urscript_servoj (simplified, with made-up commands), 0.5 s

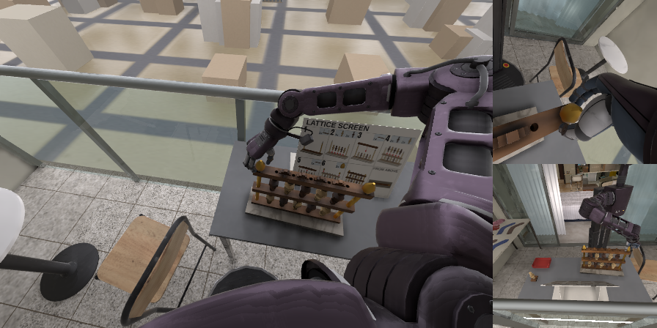R joints 106 53 -124 110 123 -48 -62, 414 -142 280, 1 -9 -100, -16 98 -9, 36, tips 13 15 104, 20 64 105, 5 64 105, -8 34 55, -18 33 50. Torso joints 812. Base. Head -15 54. Camera 121 -22 723, 56 -15 -81, -25 -97 0
servoj([1.8584, 0.9213, -2.1617, 1.9148, 2.1485, -0.8447, -1.0905])
rq_move(141)
set_thumb([0.013, 0.015, 0.104])
set_index([0.020, 0.064, 0.105])
set_middle([0.005, 0.064, 0.105])
set_ring([-0.008, 0.034, 0.055])
set_little([-0.018, 0.033, 0.050])
set_torso([0.812])
set_base([0.000, 0.000, 0.0000])
set_head([-0.2548, 0.9488])

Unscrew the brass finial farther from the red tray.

servoj([1.9521, 1.0175, -2.2659, 2.2153, 1.2695, -0.6328, 0.4155])
set_thumb([0.013, 0.014, 0.104])
set_middle([0.005, 0.065, 0.106])
set_little([-0.017, 0.033, 0.049])
set_base([0.000, 0.000, 0.0003])
